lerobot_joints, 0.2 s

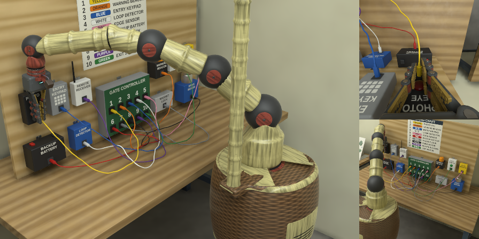R joints -45 50 8 40 -3 77 33, 627 581 1026, 10 2 -99, -22 98 0, 14. Torso joints 163. Base. Camera -887 1087 1733, 71 -55 -43, -61 -79 0
{"j1.pos": -45.3, "j2.pos": 50.1, "j3.pos": 7.5, "j4.pos": 40.0, "j5.pos": -3.4, "j6.pos": 76.8, "j7.pos": 33.5, "grip.pos": 11, "t1.pos": 163.4, "forward.pos": 0.0, "left.pos": 0.0, "turn_left.pos": 0.0}

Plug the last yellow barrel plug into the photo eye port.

{"j1.pos": -45.3, "j2.pos": 50.3, "j3.pos": 7.5, "j4.pos": 39.9, "j5.pos": -3.4, "j6.pos": 76.9, "j7.pos": 33.5, "grip.pos": 18, "t1.pos": 163.4, "forward.pos": 0.0, "left.pos": 0.0, "turn_left.pos": 0.0}
